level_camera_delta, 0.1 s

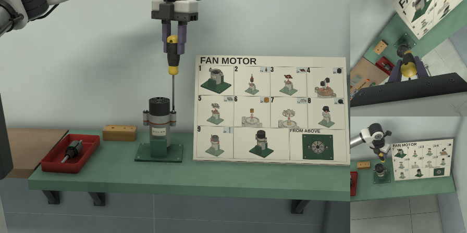R -2 170 982, -1 100 0, 83 1 -55, 32. Camera 472, 0 34 94, 100 0 0

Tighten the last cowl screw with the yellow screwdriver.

R500502500499562499491
